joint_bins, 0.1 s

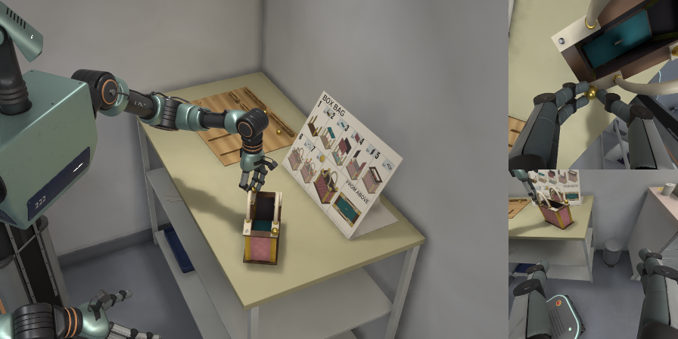R joints -21 46 136 70 -48 60, 411 -153 216, 50 71 -50, 82 -58 0, 126, tips 0 -75 146, 12 74 147, -12 74 147. L joints 7 49 106 51 -107 89, 433 439 139, 1 0 -100, -23 -97 -1, 10, tips 0 13 145, 12 -14 146, -12 -13 146. Torso joints 804. Base. Camera 935 -774 1251, -30 73 -62, 92 39 1

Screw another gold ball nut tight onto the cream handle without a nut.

128 128 128 128 128 128 255 128 128 128 128 128 128 128 128 128 128 128 128 128 128 128 32 128 129 128 128 127 128 128 127 128 128 128 128 128
